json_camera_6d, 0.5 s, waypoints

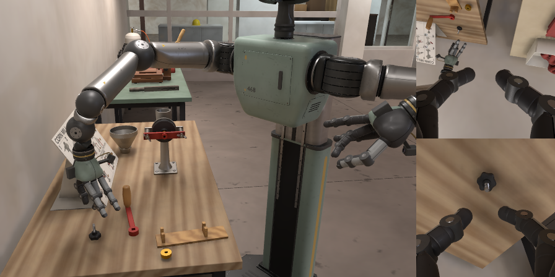R -353 191 1089, 0 93 36, 78 23 -59, 27, tips 0 -24 145, 23 101 131, 0 21 146, -23 103 129. L 280 38 763, -75 56 35, -3 49 -87, 22, tips 0 20 144, 23 -99 132, 0 -19 147, -23 -102 129. Base. Camera 696, 1 -93 -36
{"right": {"position": [-0.353, 0.191, 1.089], "rotation": [0.630, -0.274, 0.727, 0.777, 0.227, -0.587], "gripper": 0.027, "thumb": [0.000, -0.024, 0.145], "index": [0.023, 0.101, 0.131], "middle": [0.000, 0.021, 0.146], "ring": [-0.023, 0.103, 0.129]}, "left": {"position": [0.280, 0.038, 0.763], "rotation": [0.661, 0.662, 0.354, -0.030, 0.495, -0.868], "gripper": 0.022, "thumb": [0.000, 0.020, 0.144], "index": [0.023, -0.099, 0.132], "middle": [0.000, -0.019, 0.147], "ring": [-0.023, -0.102, 0.129]}, "base": [0.000, 0.000, 0.000]}

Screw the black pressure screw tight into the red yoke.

{"right": {"position": [-0.354, 0.226, 1.101], "rotation": [0.630, -0.271, 0.728, 0.777, 0.229, -0.587], "gripper": 0.028, "thumb": [0.000, -0.024, 0.145], "index": [0.023, 0.103, 0.129], "middle": [0.000, 0.022, 0.146], "ring": [-0.023, 0.102, 0.129]}, "left": {"position": [0.280, 0.038, 0.763], "rotation": [0.661, 0.662, 0.353, -0.031, 0.494, -0.869], "gripper": 0.022, "thumb": [0.000, 0.020, 0.144], "index": [0.023, -0.103, 0.129], "middle": [0.000, -0.020, 0.147], "ring": [-0.023, -0.101, 0.130]}, "base": [0.000, 0.000, 0.000]}
